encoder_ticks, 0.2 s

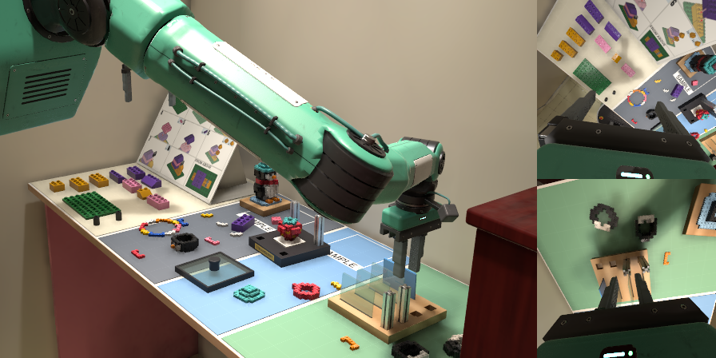R joints 12 61 -25 88 -118 79 -62, 493 -547 127, 1 1 -100, -95 31 0, 30. L joints 72 39 -79 85 76 -88 62, 659 240 291, 0 0 -100, 29 -96 0, 110. Torso joints 813. Base. Camera -616 -992 709, 78 53 -34, 57 -82 2
2183,2740,1765,3049,703,2942,1346,30,2867,2495,1153,3017,2914,1046,2751,110,813,0,0,2048

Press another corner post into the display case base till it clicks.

2180,2732,1759,3033,697,2928,1339,30,2867,2495,1153,3016,2914,1046,2751,110,813,0,0,2048
